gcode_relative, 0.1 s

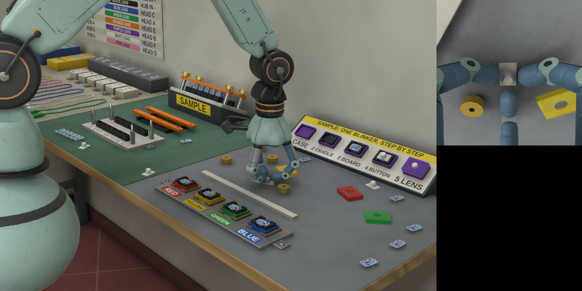R 447 -165 808, 0 0 -100, 99 17 0, 20, tips 0 -18 132, 16 9 132, -15 9 132. Base. Camera -369 -965 1327, 60 71 -36, 76 -65 0

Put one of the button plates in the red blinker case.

G91 G1 X0.0 Y0.0 Z0.0 A0.0 B0.0 C0.0 S10.6
